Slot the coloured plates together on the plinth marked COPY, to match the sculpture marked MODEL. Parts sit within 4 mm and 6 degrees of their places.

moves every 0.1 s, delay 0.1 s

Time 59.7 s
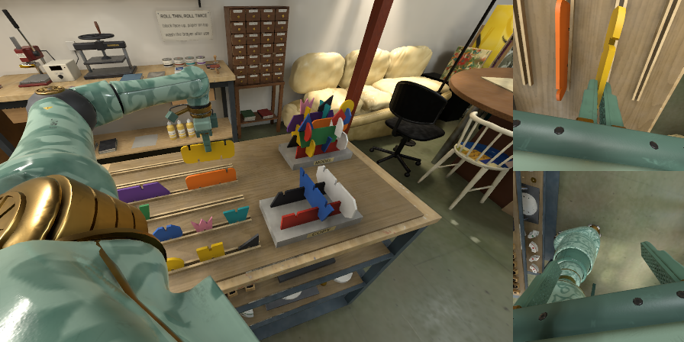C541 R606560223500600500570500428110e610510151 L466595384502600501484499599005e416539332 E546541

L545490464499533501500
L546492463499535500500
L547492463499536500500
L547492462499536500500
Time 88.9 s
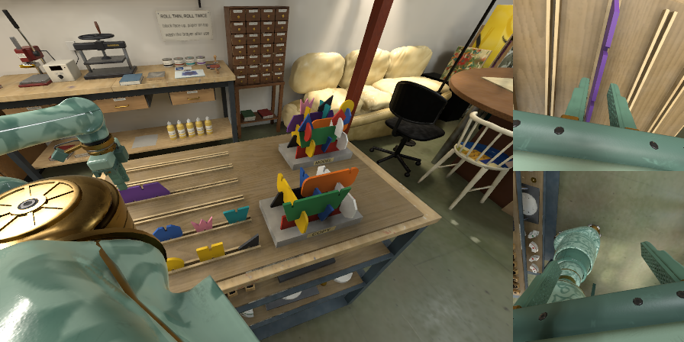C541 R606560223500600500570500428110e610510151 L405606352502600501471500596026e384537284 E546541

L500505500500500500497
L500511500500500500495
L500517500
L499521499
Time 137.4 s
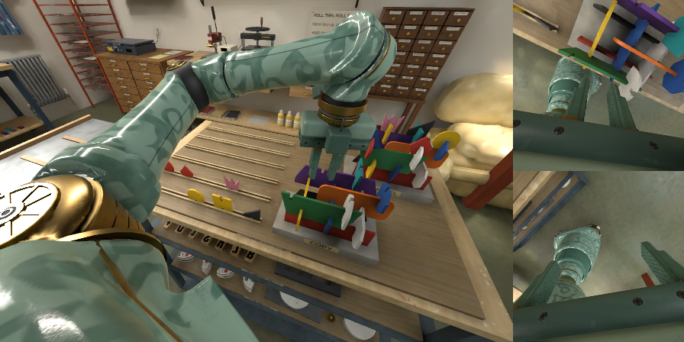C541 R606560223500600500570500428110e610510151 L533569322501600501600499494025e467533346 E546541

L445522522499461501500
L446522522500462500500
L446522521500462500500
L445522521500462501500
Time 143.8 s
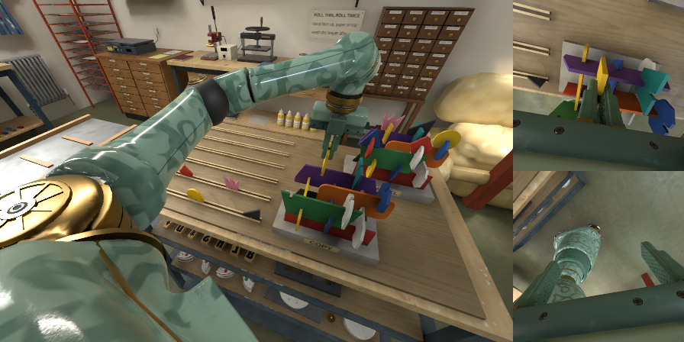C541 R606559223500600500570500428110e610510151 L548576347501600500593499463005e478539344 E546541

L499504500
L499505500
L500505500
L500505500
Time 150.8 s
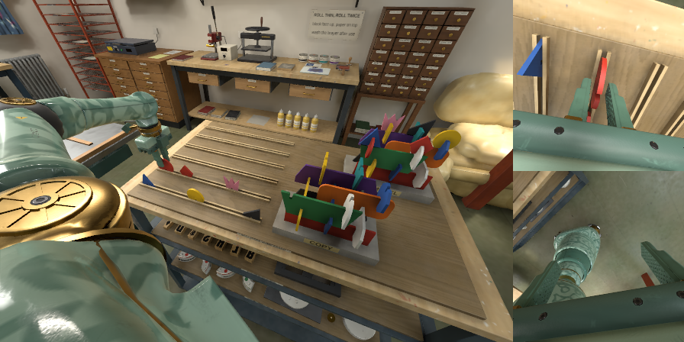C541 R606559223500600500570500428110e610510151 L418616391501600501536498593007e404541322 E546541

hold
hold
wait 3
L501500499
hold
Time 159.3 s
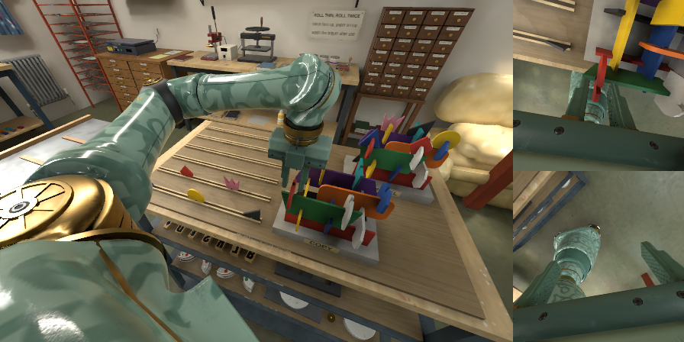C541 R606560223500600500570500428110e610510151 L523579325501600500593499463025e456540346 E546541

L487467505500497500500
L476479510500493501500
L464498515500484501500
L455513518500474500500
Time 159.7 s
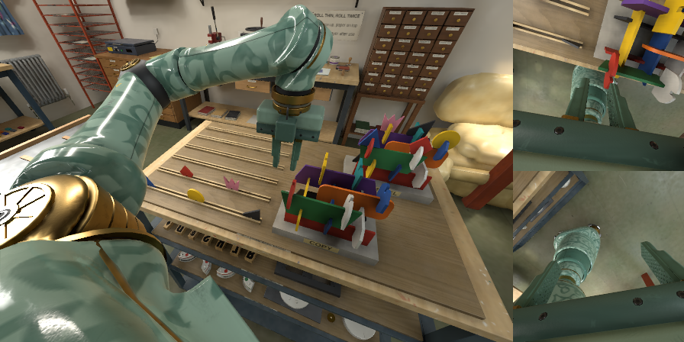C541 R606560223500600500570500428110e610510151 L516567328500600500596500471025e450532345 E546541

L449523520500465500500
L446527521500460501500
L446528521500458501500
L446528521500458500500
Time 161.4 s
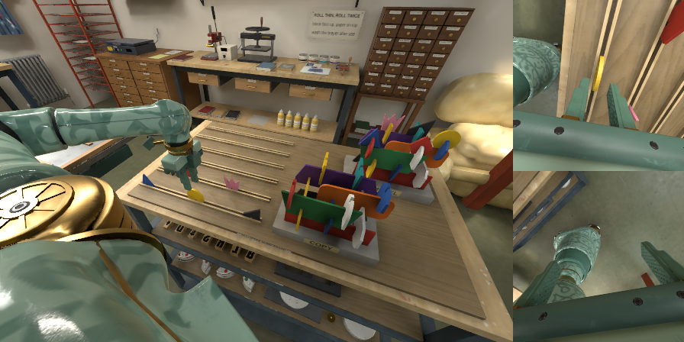C541 R606559223500600500570500428110e610510151 L455607353501600500536500593025e396541312 E546541

hold
hold
L501499499
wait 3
L500505500
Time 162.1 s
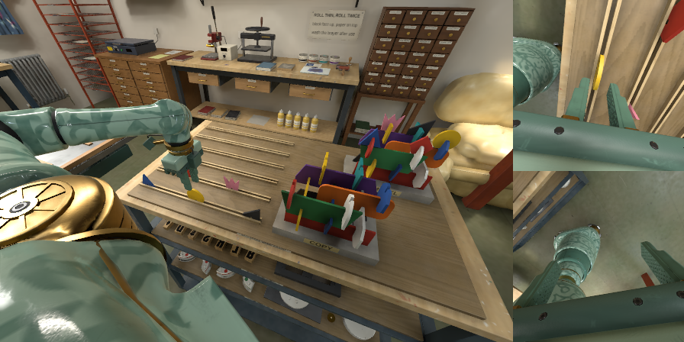C541 R606559223500600500570500428110e610510151 L455607352501600500536499593025e396541312 E546541

L500512499500500500496
L500518499
L500521499
L500518500
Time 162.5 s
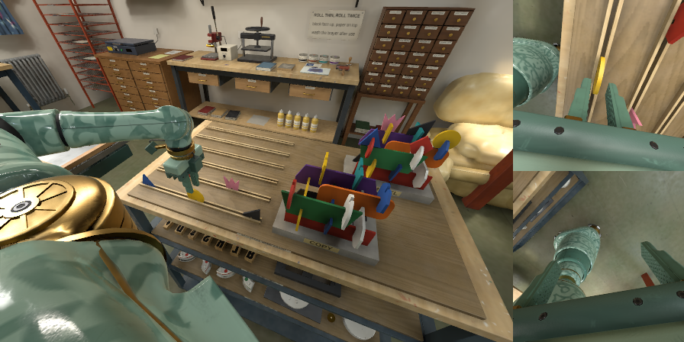C541 R606559223500600500570500428110e610510151 L455613352501600500536500593021e397542313 E546541

L500513500
hold
L499502499
hold
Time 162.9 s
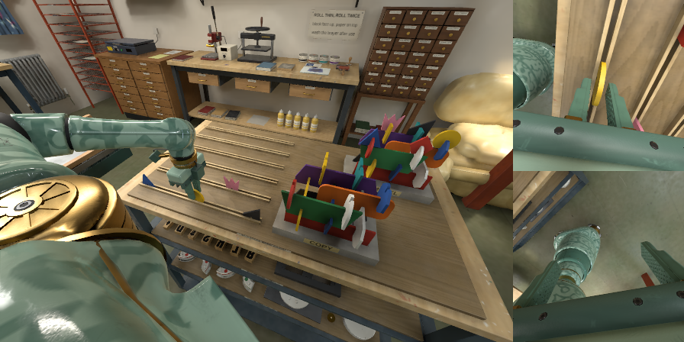C541 R606559223500600500570500428110e610510151 L455617352501600500536500593021e397542314 E546541

L500500500500500500478
hold
hold
hold
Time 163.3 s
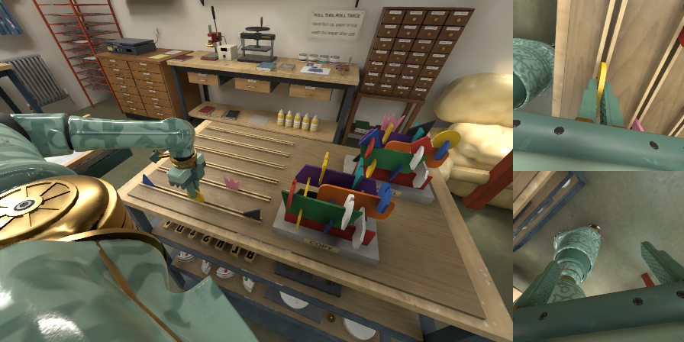C541 R606559223500600500570500428110e610510151 L455618352501600500536500593005e397542314 E546541

hold
hold
L500491500
L500481500e497502496
L501470499e496501494
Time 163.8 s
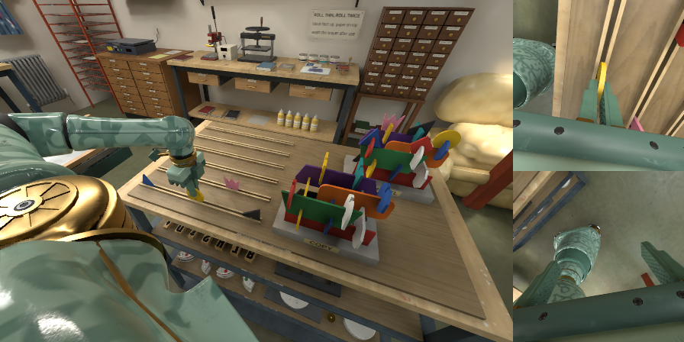C541 R606559223500600500570500428110e610510151 L455615352501600500536499593005e397542313 E546541

L504461498e497498496
L512453497e502496503
L520450495e508495511
L530453492
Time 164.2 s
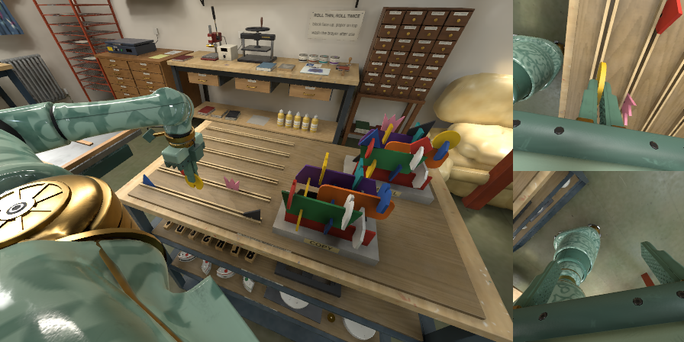C541 R606559223500600500570500428110e610510151 L460595351501600500536499593005e397541314 E546541

L540458490
L548467488
L552475487500500499500
L555480486
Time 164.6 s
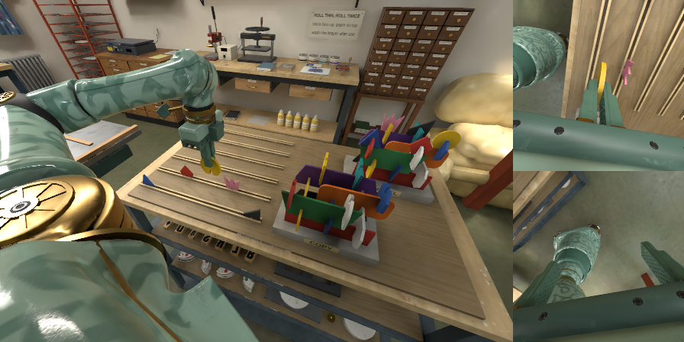C541 R606559223500600500570500428110e610510151 L478580346501600501536499593005e410539327 E546541

L556483485
L555485485e550493530
L555484485
L555484485
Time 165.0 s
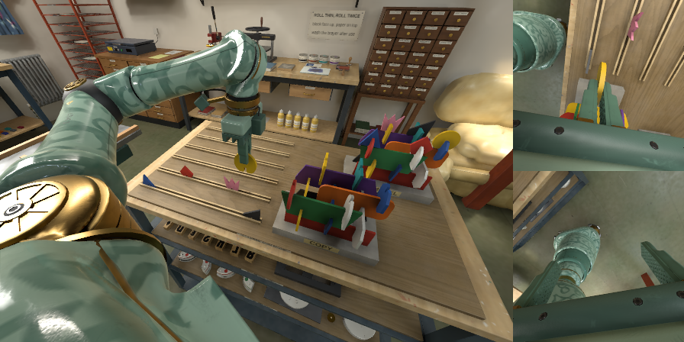C541 R606560223500600500570500428110e610510151 L502574340501600501536499593005e432537341 E546541

L555485485
L555485485
L555484485
L554484485
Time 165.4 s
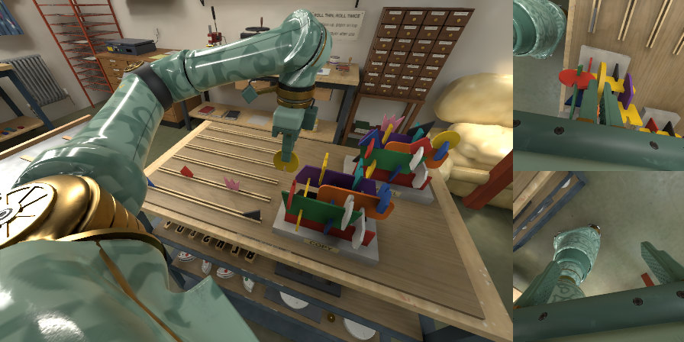C541 R606560223500600500570500428110e610510151 L526567334500600501536499593005e457531346 E546541

L554484485
L554485485
L555485485
L555485485
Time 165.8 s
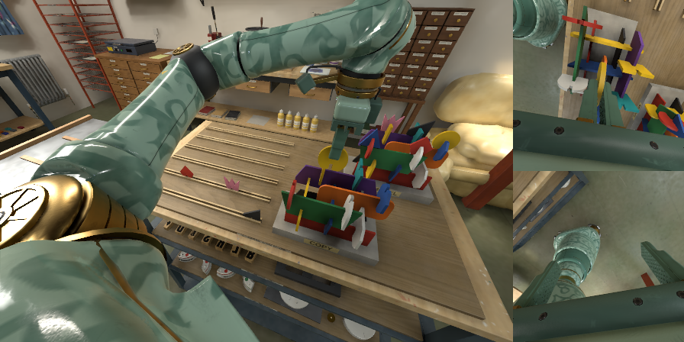C541 R606560223500600500570500428110e610510151 L549560327500600501536499593005e482524342 E546541

L554486486500500499500e552493478
L549492487
L542502490
L531514493
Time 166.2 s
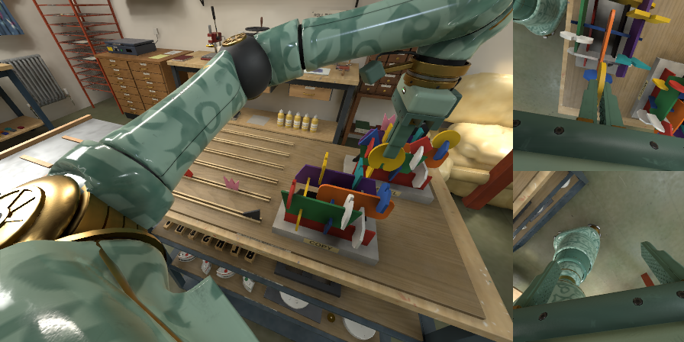C541 R606559223500600500570500428110e610510151 L571556322500600501536499593005e502521331 E546541

L518524496
L508523499
L502517500
L500508500
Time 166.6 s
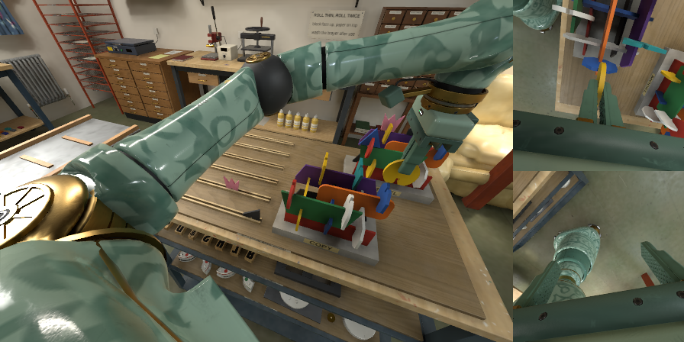C541 R606559223500600500570500428110e610510151 L576565320501600501536499593005e506528330 E546541

hold
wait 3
L499500500
L498500501
hold
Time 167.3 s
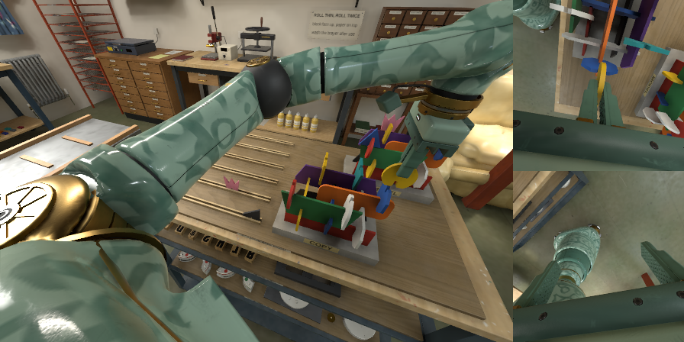C541 R606559223500600500570500428110e610510151 L576566321501600501536499593005e506528330 E546541

hold
hold
L500501500
L499503501500500501500
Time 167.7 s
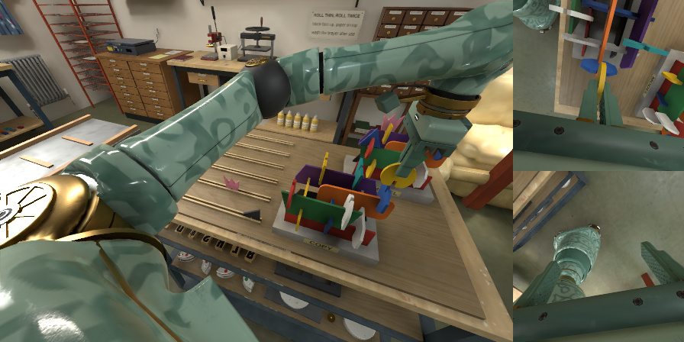C541 R606559223500600500570500428110e610510151 L576566321501600501536499593005e506528331 E546541

L499504501
L499504501
L500505500
L500505500
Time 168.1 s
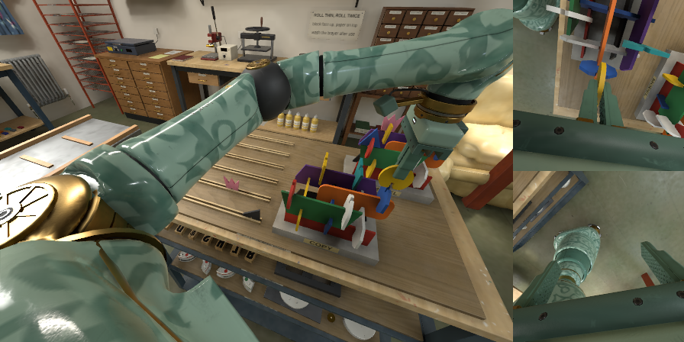C541 R606559223500600500570500428110e610510151 L576568321500600501536499593005e506529331 E546541

L500504500
L499504500
L499505499
L499505499
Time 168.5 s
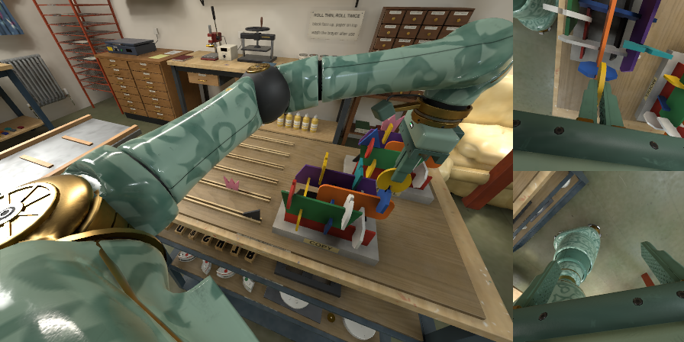C541 R606559223500600500570500428110e610510151 L576570321500600501536499593005e506531331 E546541

L500505500
L500505500
L500505500
L499504500
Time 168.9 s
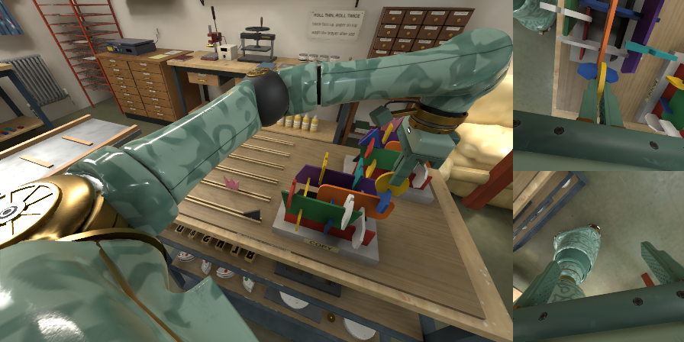C541 R606559223500600500570500428110e610510151 L576573321500600501536499593005e506532331 E546541

L499504500
L499505500
L500505499
L500505499
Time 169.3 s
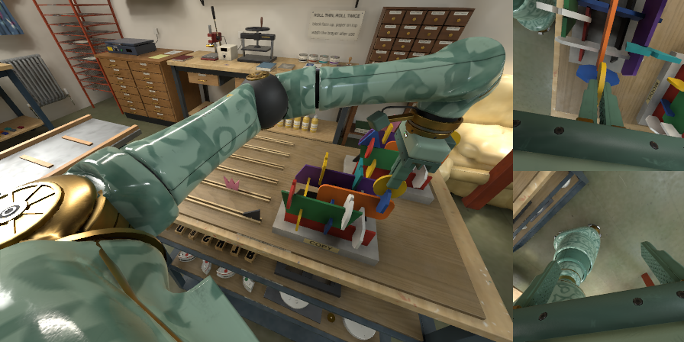C541 R606559223500600500570500428110e610510151 L576575322500600501536499593005e506534332 E546541

L500504499
L499502500
hold
hold
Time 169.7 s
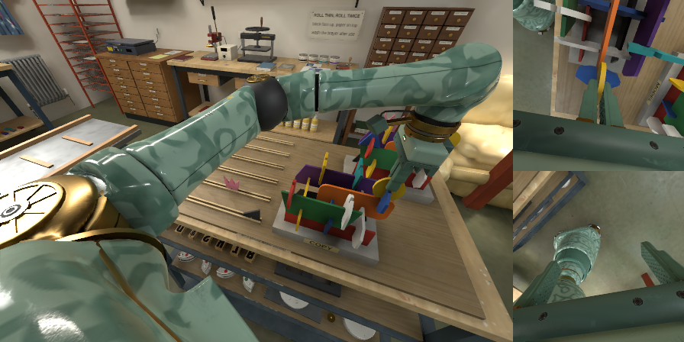C541 R606559223500600500570500428110e610510151 L576576321500600501536499593005e506535332 E546541

L499500500500500500521
hold
L500499500
hold
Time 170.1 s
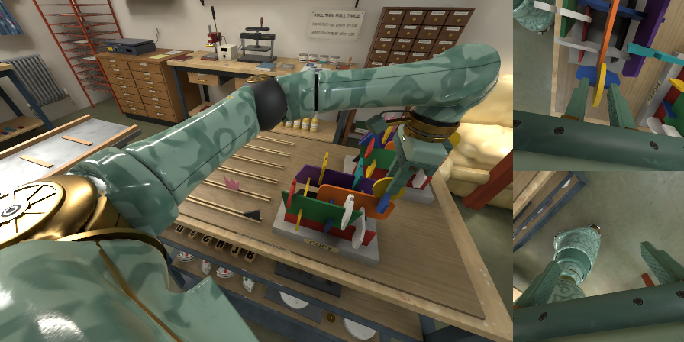C541 R606559223500600500570500428110e610510151 L576576321500600501536499593026e506535332 E546541

hold
hold
hold
L499491500
L499480500
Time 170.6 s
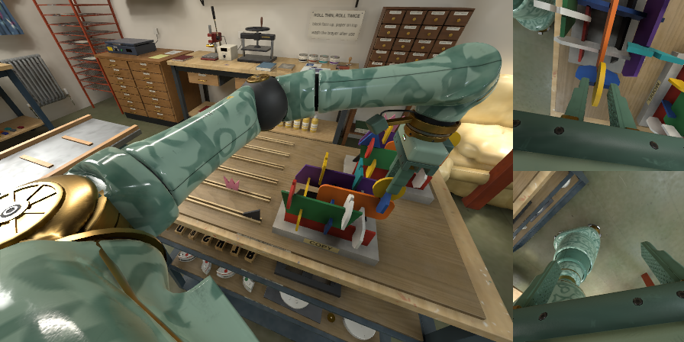C541 R606559223500600500570500428110e610510151 L576575321500600501536499593026e506534332 E546541

L498467500
L494460502
L483464507
L470475513e475487513
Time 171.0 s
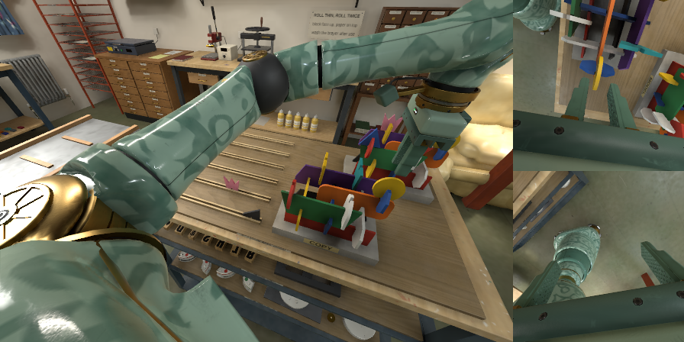C541 R606560223500600500570500428110e610510151 L572560323500600501536499593026e503524332 E546541

L457492520e460501522
L448506524
L443514526
L441517526
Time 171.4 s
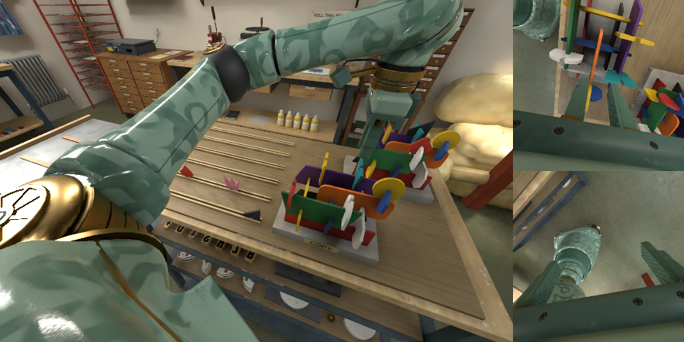C541 R606560223500600500570500428110e610510151 L552561332501600501536499593026e483526342 E546541

L442517526
L441517526
L440517526
L441517526
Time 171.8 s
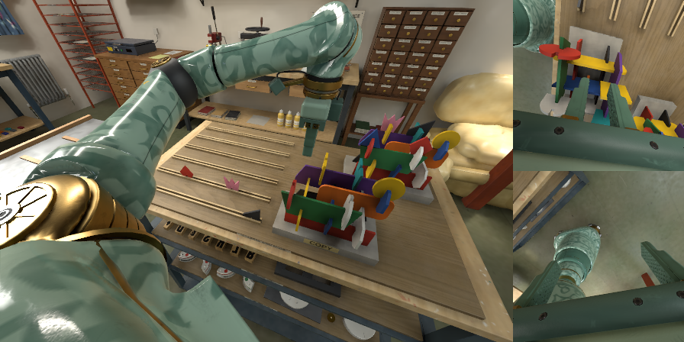C541 R606560223500600500570500428110e610510151 L527568343501600500536499593026e457533346 E546541

L441517526
L441518526
L441517525
L440517525
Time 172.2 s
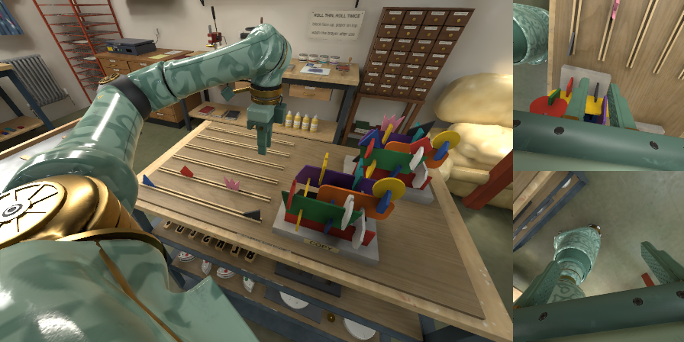C541 R606560223500600500570500428110e610510151 L502576355501600500536500593026e433539341 E546541

L441516525
L441517526
L441516526
L441516525
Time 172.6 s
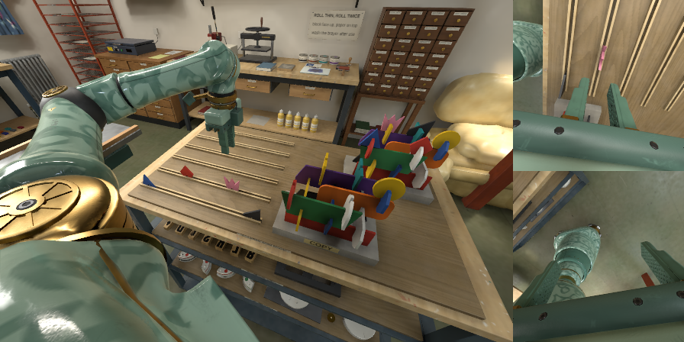C541 R606560223500600500570500428110e610510151 L477583366501600500536500593026e415540331 E546541

L442516525
L442517525
L444519524
L448523522
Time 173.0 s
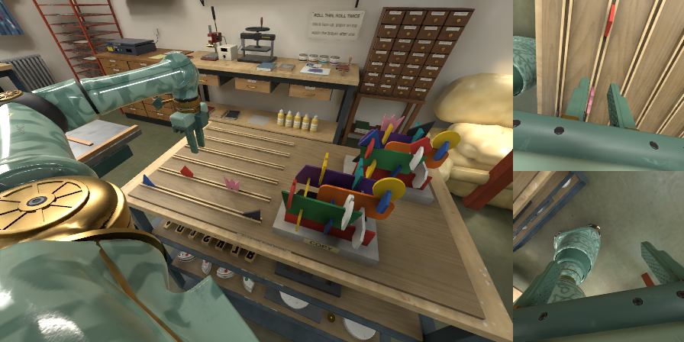C541 R606560223500600500570500428110e610510151 L452591377501600500536500593026e405539323 E546541

L461531516
L475536510
L488531505
L497521502
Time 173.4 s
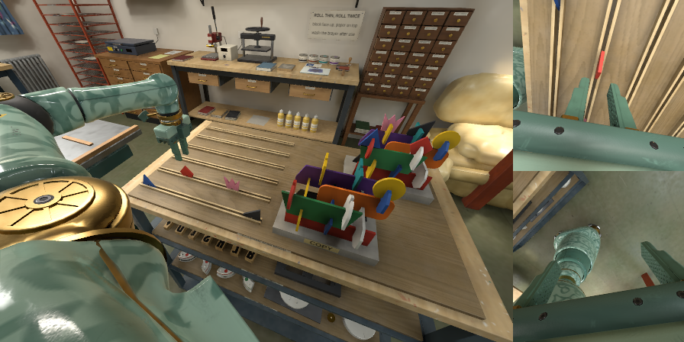C541 R606560223500600500570500428110e610510151 L440605382501600500536500593026e403539321 E546541

L500511500
hold
hold
L501499500
hold
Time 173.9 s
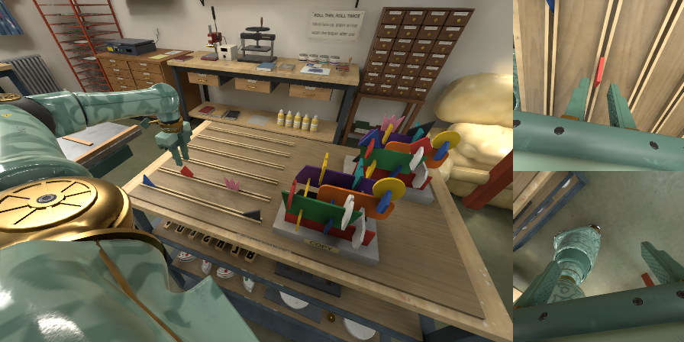C541 R606560223500600500570500428110e610510151 L440607382501600500536499593026e403539321 E546541

hold
hold
L501499499
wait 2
L500500500
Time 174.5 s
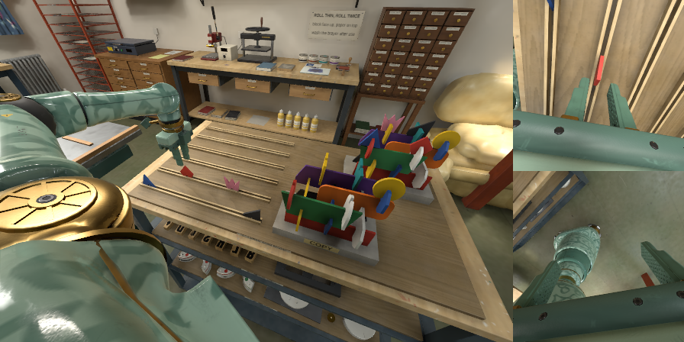C541 R606560223500600500570500428110e610510151 L440607382501600501536499593026e403539321 E546541

hold
L500503500500500500497
L499508500500500500497
L499514500
L499519500
